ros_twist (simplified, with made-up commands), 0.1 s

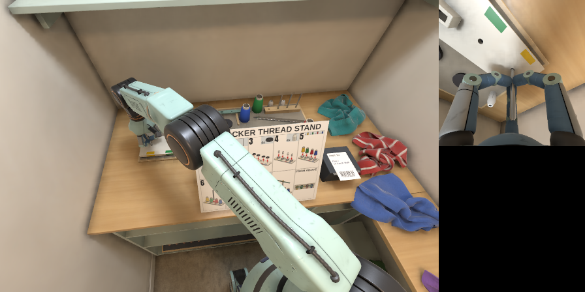R 567 426 63, 5 4 -100, -25 97 2, 3, tips 0 -9 132, 9 5 132, -8 4 132. Base. Camera 41 201 707, 58 -7 -81, -12 -99 0

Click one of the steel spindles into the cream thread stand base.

twist: {linear: {x: -0.001, y: 0.000, z: -0.027}, angular: {x: 0.00, y: 0.00, z: 0.00}}
gripper: {position: 0.000}
thumb: {thumb_x: 0.000, thumb_y: 0.000, thumb_z: 0.000}
index: {index_x: -0.002, index_y: -0.001, index_z: -0.009}
middle: {middle_x: 0.000, middle_y: 0.000, middle_z: 0.000}
cmd_vel: {linear: {x: 0.000, y: 0.000}, angular: {z: 0.00}}
